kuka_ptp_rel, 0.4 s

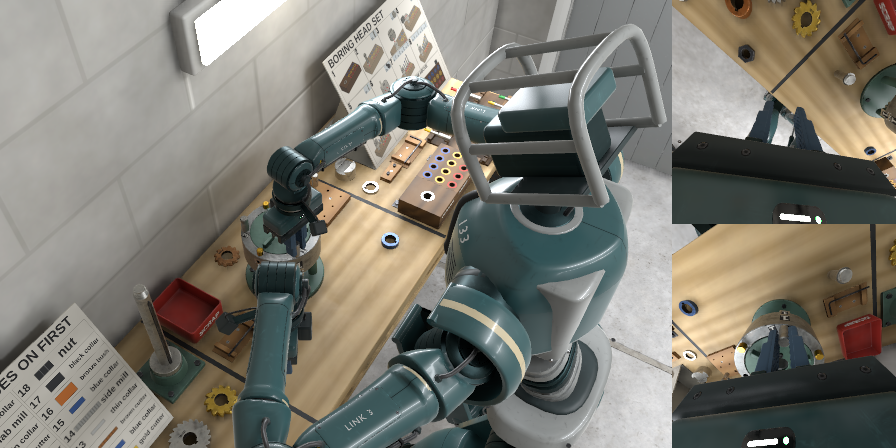R joints 85 6 -84 83 -95 95 87, 444 48 173, 0 0 -100, 18 98 0, 14. L joints 118 73 -115 136 -83 86 92, 313 270 199, 0 0 -100, 52 -85 0, 30. Torso joints 387. Base. Camera -70 725 1219, 35 -55 -76, -85 -53 0

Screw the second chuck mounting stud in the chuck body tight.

R: PTP_REL {A1 -1.18, A2 -0.11, A3 1.54, A4 -0.16, A5 -1.14, A6 1.29, A7 49.69}
R: GRIP(0.2)
L: PTP_REL {A1 0.06, A2 0.13, A3 0.02, A4 0.03, A5 0.03, A6 0.06, A7 -0.08}
